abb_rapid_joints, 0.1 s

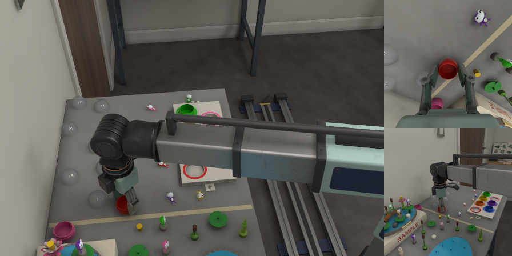R joints 59 85 123 128 0 -85 -58, 415 -606 26, 0 0 -100, 2 100 0, 43. Torso joints 624. Base. Camera 720 -101 861, -51 -48 -72, -68 73 0
MoveAbsJ [58.9,85.1,122.7,127.7,-0.2,-85.3,-57.9], vmax, fine, tool0;
g_MoveTo 43.0;
Set_torso [624.5];
Set_base [0.0,0.0,0.0];

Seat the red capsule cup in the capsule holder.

MoveAbsJ [59.4,85.8,119.3,124.3,-0.2,-86.0,-56.4], vmax, fine, tool0;
g_MoveTo 36.8;
Set_base [0.2,0.2,0.0];
